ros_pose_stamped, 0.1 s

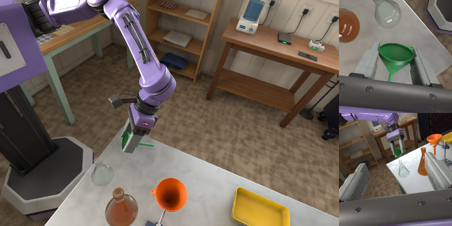R 499 -311 268, 27 96 -7, 96 -28 -10, 94. L 589 78 100, -15 -44 -89, -71 67 -21, 53. Camera 805 -163 579, -26 64 -73, 86 50 13
right_pose: {position: {x: 0.4991, y: -0.3113, z: 0.2683}, orientation: {x: -0.604, y: -0.412, z: -0.523, w: 0.438}}
right_gripper: {position: 0.0940}
left_pose: {position: {x: 0.5890, y: 0.0782, z: 0.1000}, orientation: {x: 0.364, y: -0.900, z: 0.179, w: 0.158}}
left_gripper: {position: 0.0530}

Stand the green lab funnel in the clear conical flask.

right_pose: {position: {x: 0.4989, y: -0.3111, z: 0.2685}, orientation: {x: -0.604, y: -0.412, z: -0.523, w: 0.438}}
left_pose: {position: {x: 0.5873, y: 0.0739, z: 0.1160}, orientation: {x: 0.383, y: -0.883, z: 0.208, w: 0.176}}
left_gripper: {position: 0.0490}
